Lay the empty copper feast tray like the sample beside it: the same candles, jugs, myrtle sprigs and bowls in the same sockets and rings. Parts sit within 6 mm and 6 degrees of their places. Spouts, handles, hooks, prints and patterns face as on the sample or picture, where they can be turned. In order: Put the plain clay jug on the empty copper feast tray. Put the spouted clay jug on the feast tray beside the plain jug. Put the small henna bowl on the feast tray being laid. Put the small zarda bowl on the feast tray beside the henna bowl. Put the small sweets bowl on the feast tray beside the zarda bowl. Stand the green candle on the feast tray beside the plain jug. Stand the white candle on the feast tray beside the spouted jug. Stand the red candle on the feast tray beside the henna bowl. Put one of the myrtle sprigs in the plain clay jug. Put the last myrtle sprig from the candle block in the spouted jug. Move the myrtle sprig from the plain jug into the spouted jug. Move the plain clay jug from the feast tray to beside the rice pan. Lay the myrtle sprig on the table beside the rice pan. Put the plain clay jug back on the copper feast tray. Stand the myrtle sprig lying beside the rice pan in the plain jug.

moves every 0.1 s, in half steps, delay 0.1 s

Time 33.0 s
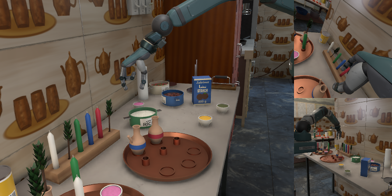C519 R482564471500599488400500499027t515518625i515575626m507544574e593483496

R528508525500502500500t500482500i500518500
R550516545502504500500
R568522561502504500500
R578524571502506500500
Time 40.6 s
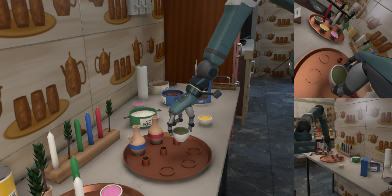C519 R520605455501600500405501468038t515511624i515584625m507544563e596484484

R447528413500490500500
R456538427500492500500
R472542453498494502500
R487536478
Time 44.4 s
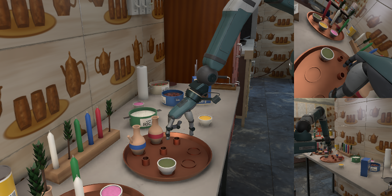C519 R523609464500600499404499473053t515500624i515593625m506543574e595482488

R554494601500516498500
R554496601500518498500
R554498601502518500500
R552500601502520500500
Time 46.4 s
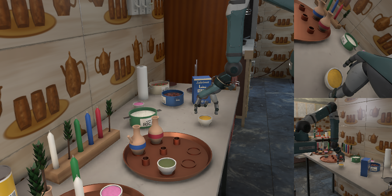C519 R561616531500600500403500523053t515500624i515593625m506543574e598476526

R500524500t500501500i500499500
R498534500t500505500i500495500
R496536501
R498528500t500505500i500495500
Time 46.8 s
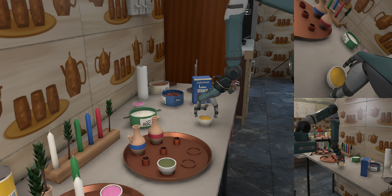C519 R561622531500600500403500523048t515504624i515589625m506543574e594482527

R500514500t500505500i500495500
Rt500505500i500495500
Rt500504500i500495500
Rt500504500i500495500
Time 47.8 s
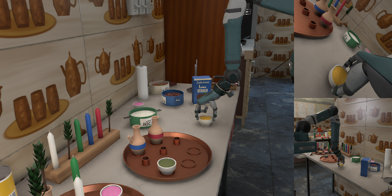C519 R561624531500600500403500523039t515510625i515583626m506543571e594483527

R491464477500494500500m500500497
R481456451500486500500m500500497
R472458426500480500500
R464466407500476500500m500500497
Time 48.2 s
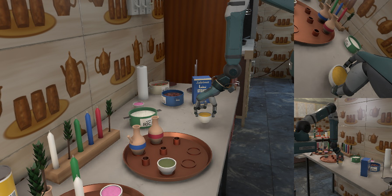C519 R558617525500600500401500517038t515510624i515583625m506544568e596478523

R460474396500474500500
R461478392500474500500m500500497
R460482390500474500500
R460484390500476500500
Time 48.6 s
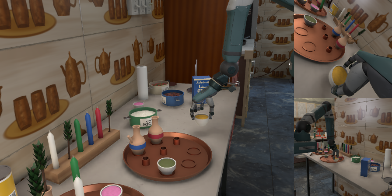C519 R550612504500600500400500498038t515510624i515583625m506544565e597473510

R460488390498476500500m500501498
R460490390498478500500
R460492390498478500500
R460494390498480502500
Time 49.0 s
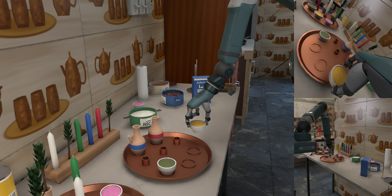C519 R541609482500600500402501482039t515510624i515583625m506544563e598473498

R460496390498480500500
R462500389500482500500
R464508395500482500500
R468520405500484502500
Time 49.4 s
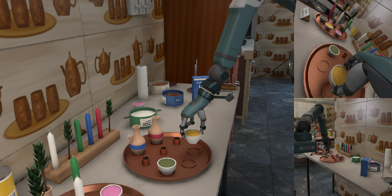C519 R532610457501600500406501467039t515510624i515583625m506545563e598480484

R475528428498490502500
R487532458498496500500
R497524484
hold
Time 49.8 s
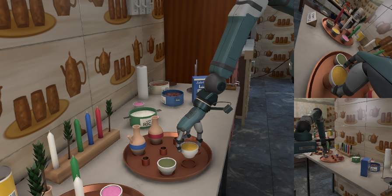C519 R528616447501600500407501462039t515510624i515583625m506545563e596488479

hold
R500500500
R500500500
R500502500
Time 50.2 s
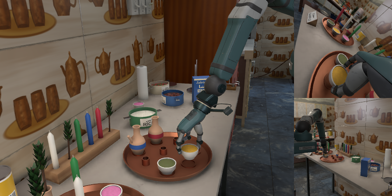C519 R528616447500600500407500462039t515510624i515583625m506545563e596488479

R500510500
R498520500
R498526500
R498526500
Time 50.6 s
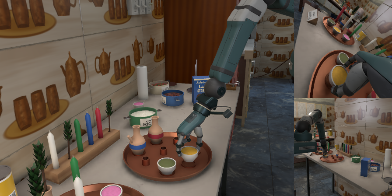C519 R528620447500600500407500462039t515510624i515583625m506545563e594491479

R500520500
R500514500
R500506500
hold
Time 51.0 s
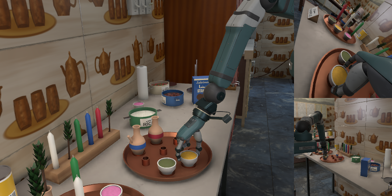C519 R528623447500600500407500462039t515510624i515583625m506545563e594494478

hold
R500502500t500507500i501492500
Rt500502500i500498500
Rt500499500i500501500
R502502502t500497500i500503500
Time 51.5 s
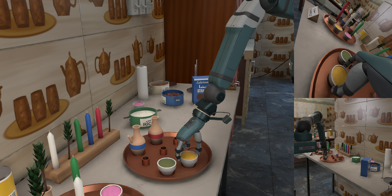C519 R528623447500600500407500462040t515509624i515584625m506545563e593494478

Rt500495500i500506500m500500501
Rt500491500i500509500m500499505
Rt500494500i500507500m500500506
Rt500497500i500503500m500500506
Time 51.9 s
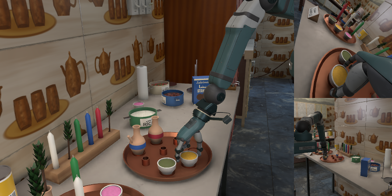C519 R528624447500600500407500462051t515502624i515592625m506544567e593494478

R500494500m500500506
R500480500m500500505
R500460500m500500504
R500432500
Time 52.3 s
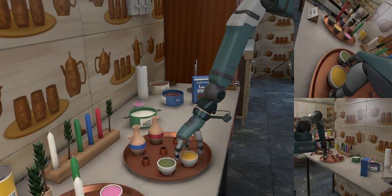C519 R528620447500600500407500462052t515501624i515592625m506544573e594491479

R500410500
R500398500
R500406500
R500430500
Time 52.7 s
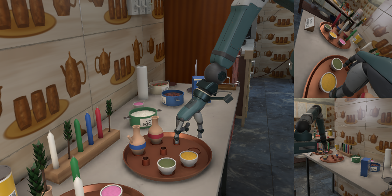C519 R528600447500600500407500462052t515501624i515592625m506544574e601476481

R500456500
R500480500
hold
hold
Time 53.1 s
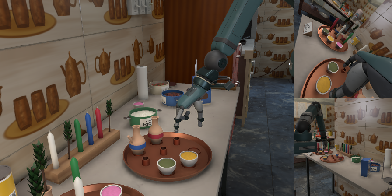C519 R528595447500600500407500462052t515501624i515592625m506544574e603472482

hold
B503500495
B511500484
B522499468
R495502505 B533499452
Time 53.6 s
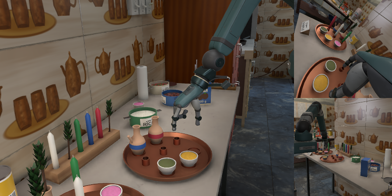C519 R523594455500600500406500466052t515501624i515592625m506544574e599472488

R493502508 B541498441
B547497432
B550497426
B552496425
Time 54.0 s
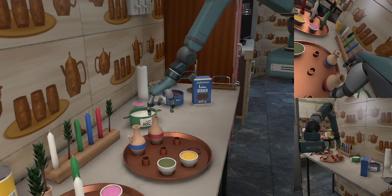C519 R503595491500600500402500482052t515501624i515592625m506544574e586472507

R500500502 B551496426
B548497430
B542497441
B535498450
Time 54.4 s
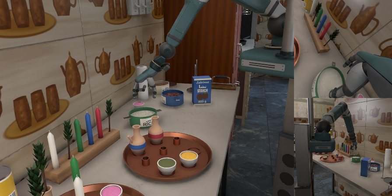C519 R488595541500600500400500503052t515501624i515592625m506544574e572473539

R504498497 B525499464
B515499480
R503498495
R503496493
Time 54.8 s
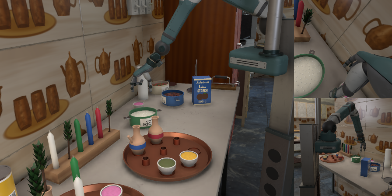C519 R484595564500600499401500512052t515501624i515592625m506544574e568473557

hold
hold
R499502504
hold
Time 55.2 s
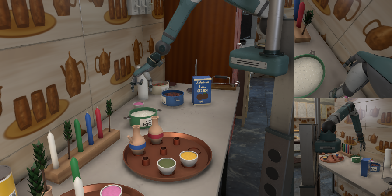C519 R485595562500600500401500512052t515501624i515592625m506544574e568472557

hold
hold
hold
R497506515500502500500t500499500i500501500
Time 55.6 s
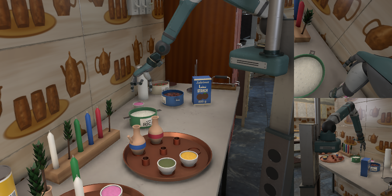C519 R485595563500600500401500512052t515501624i515592625m506544574e568473557

R494512530500506500500
R489524555500510500500
R483534577500512500500
R480542590500514500500
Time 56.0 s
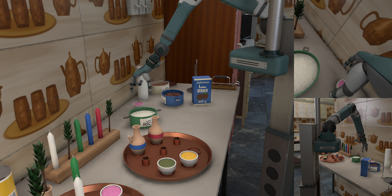C519 R483598571500600500401500517053t515501624i515593625m506544574e566475560

R480548592500514500500
R484558581500514500500
R489566566500510502500
R494558540500506502500
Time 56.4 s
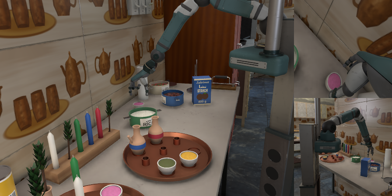C519 R479611589501600499404501527053t515501624i515593625m506544574e561490570

R497544517
R499522506
hold
hold
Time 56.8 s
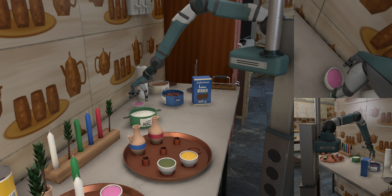C519 R478617591500600500404500528053t515501624i515593625m506544574e560495572

hold
R500514498
R499528496t500505500i500495500
R499538496
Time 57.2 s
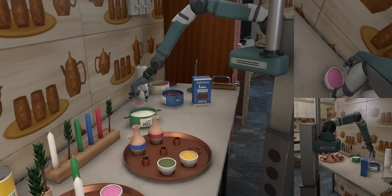C519 R478619591500600500404500528053t515501624i515593625m506544574e559496572

R498534498t500505500
R500522500t500505500i500495500
Rt500505500i500495500
Rt500505500i500495500
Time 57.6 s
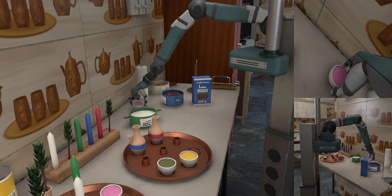C519 R478624591500600500404500528042t515507624i515586625m506544574e558501572

Rt500504500i500495500
Rt500499500i500499500
Rt500504500i500496500
Rt500508500i500492500m500500497
Rt501511500i501490500
R500498500m500500497
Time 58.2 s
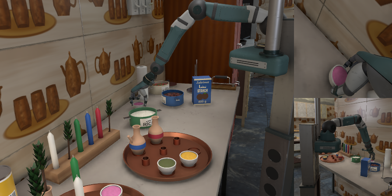C519 R478624591500600500404500528039t515509624i515583626m506544572e558501572

R502486500t501511499i501489499m500500497
R502468498m500500497
R506442489500498500500m500500497
R513424475500496500500m500500497
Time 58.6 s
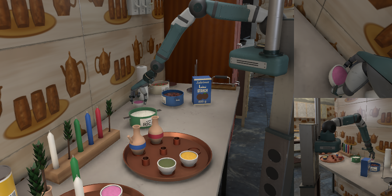C519 R479618590500600500404500528039t515510624i515582626m506544568e559496571

R523418454500492500500
R531424434500488500500m500500497
R540436416500486498500
R543450405500484498500m500500497
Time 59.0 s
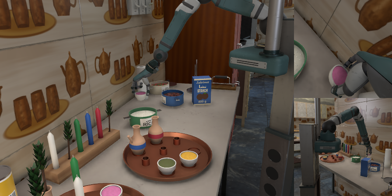C519 R483604580499600500402499522039t515510624i515582625m506544565e563483567

R546464400500484498500
R548474398500482500500
R548480396500482500500
R549484394500480498500
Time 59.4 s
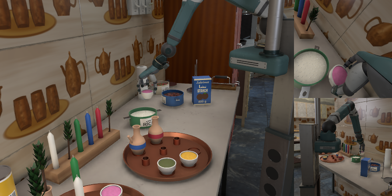C519 R494597558499600500400499508039t515510624i515582625m506544563e570469555

R549490392500480498500
R549494392500480500500
R549498392500478500500
R551500393500478498500
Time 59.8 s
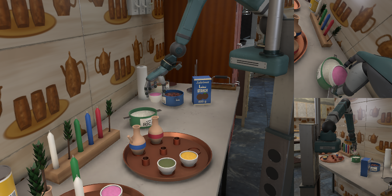C519 R503595539500600500400500495039t515510624i515582625m506544563e573465547

R551500391500476498500
R551502391500476500500
R549506392498476500500
R549508394498476500500
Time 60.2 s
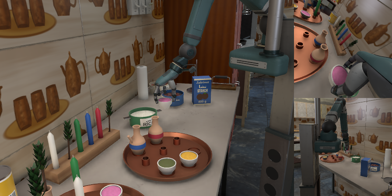C519 R513596517500600500403500478039t515510624i515582625m506544563e576463536

R551510393500474500500
R551512393500474498500
R551516393500474498500
R551522393498476500500
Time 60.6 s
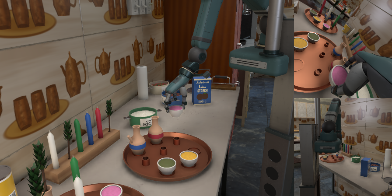C519 R524599494500600501409501458039t515510624i515582625m506544563e579464522

R552530395498476500500
R548536400500476500500
R543552411500478500500
R536562429500484500500
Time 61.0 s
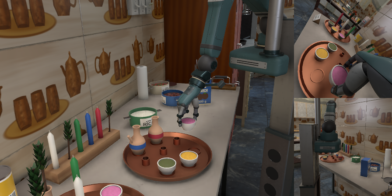C519 R534607474500600501417500443039t515510624i515582625m506544563e580471510

R523558454498490500500
R510544480
R505524495
hold
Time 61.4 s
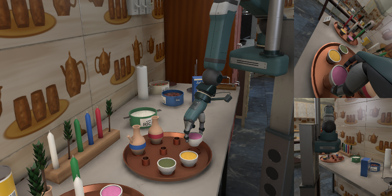C519 R536616468500600500420500440039t515510624i515582625m506544563e578478504

R502500500
hold
R500502500
R500510500
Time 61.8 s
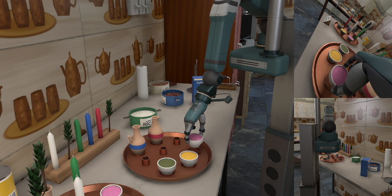C519 R536616468500600500420500440039t515510624i515582625m506544563e578479504

R498518498
R498524498
R498526498
R500522500
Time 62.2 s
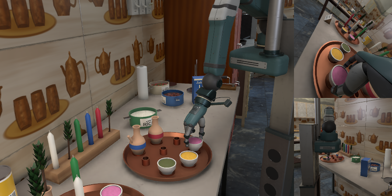C519 R536621468500600500420500440039t515510624i515582625m506544563e577483503

R500516502
R500508500
hold
hold
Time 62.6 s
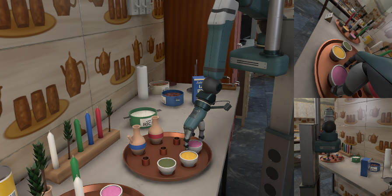C519 R536623467500600500420500440039t515510624i515582625m506544563e575486502

hold
R500502502t500506500i500495500
Rt500499500i500499500
Rt500498500i500502500
R500502500t500496500i500504500
Rt500492500i500509500m500499503
Rm500500506
Rt500496500m500500506
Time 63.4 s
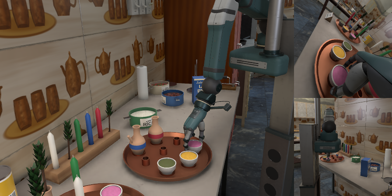C519 R536624468500600500420500440048t515504624i515589626m506544564e575486502

R502498500m500500506
R502484500m500500506
R500466500
R500436500
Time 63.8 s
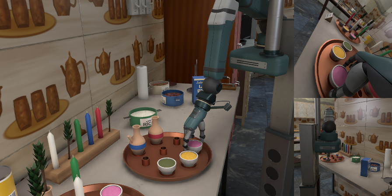C519 R536623467500600500420500440051t515501624i515592625m506543571e576485502

R500412502
R500400500
R500404500
R500424500
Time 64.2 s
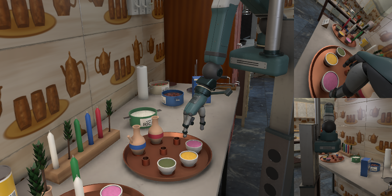C519 R536604468500600500420499440052t515502624i515592625m506544574e584468508

R500450500
R500476500
hold
hold
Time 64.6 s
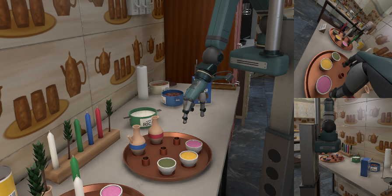C519 R536595468500600500420500440052t515502624i515592625m506544574e587463511

hold
B500500498
B499500492
B498500482
B496500470
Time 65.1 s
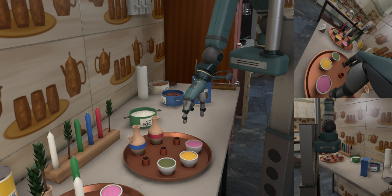C519 R536595468500600500420500440052t515502624i515592625m506544574e587463511

R500498502 B495500460
B494500450
R500500502 B493500442
B491501435
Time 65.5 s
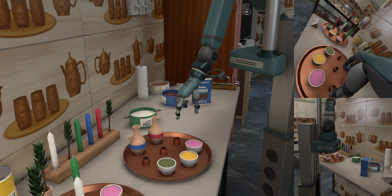C519 R530595478500600500414500449052t515502624i515592625m506544574e586463516

B490501428
R500498500 B489501422
B489501417
B489501413
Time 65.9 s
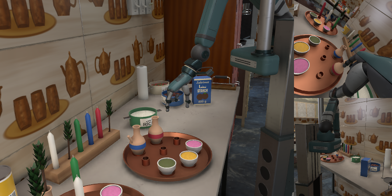C519 R522595501500600500405500469052t515502624i515592625m506544574e585463527

R500500502 B488501411
B488501410
B488501410
B488501411
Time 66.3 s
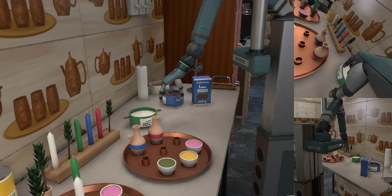C519 R519595528500600500400500493052t515502624i515592625m506544574e586463538

B488501415
B489501419
B490501425
B490501431
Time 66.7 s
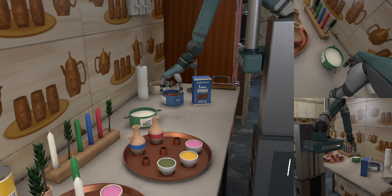C519 R523595554500600500401500516052t515502624i515592625m506544574e590463548

R500500500 B491500439
B492500447
B494500456
R500500500 B495500465
